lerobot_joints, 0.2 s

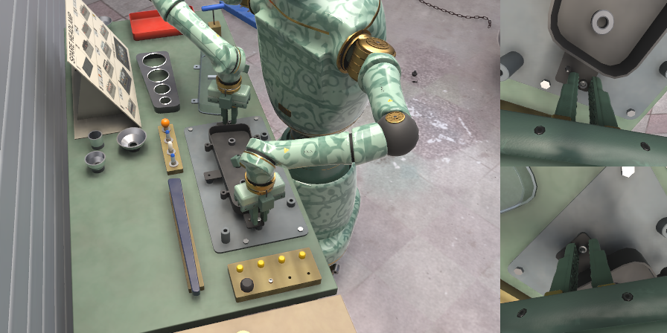R joints 121 12 -112 121 -105 78 -134, 358 -17 45, 1 0 -100, -59 81 -1, 15. L joints 116 56 -113 100 123 -92 146, 519 315 44, 0 0 -100, -97 24 0, 14. Torso joints 240. Base. Camera 1057 946 1083, -44 -54 -72, -78 62 0
{"right_j1.pos": 121.1, "right_j2.pos": 11.9, "right_j3.pos": -111.6, "right_j4.pos": 121.4, "right_j5.pos": -105.0, "right_j6.pos": 78.2, "right_j7.pos": -133.8, "right_grip.pos": 13, "left_j1.pos": 115.9, "left_j2.pos": 55.5, "left_j3.pos": -113.0, "left_j4.pos": 100.3, "left_j5.pos": 123.1, "left_j6.pos": -92.1, "left_j7.pos": 146.2, "left_grip.pos": 13, "t1.pos": 240.0, "forward.pos": 0.0, "left.pos": 0.0, "turn_left.pos": 0.0}

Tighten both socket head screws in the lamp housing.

{"right_j1.pos": 121.2, "right_j2.pos": 12.0, "right_j3.pos": -111.7, "right_j4.pos": 121.6, "right_j5.pos": -105.0, "right_j6.pos": 77.8, "right_j7.pos": -136.0, "right_grip.pos": 13, "left_j1.pos": 116.0, "left_j2.pos": 55.5, "left_j3.pos": -113.3, "left_j4.pos": 100.3, "left_j5.pos": 123.0, "left_j6.pos": -91.8, "left_j7.pos": 148.7, "left_grip.pos": 13, "t1.pos": 240.0, "forward.pos": 0.1, "left.pos": 0.0, "turn_left.pos": 0.0}
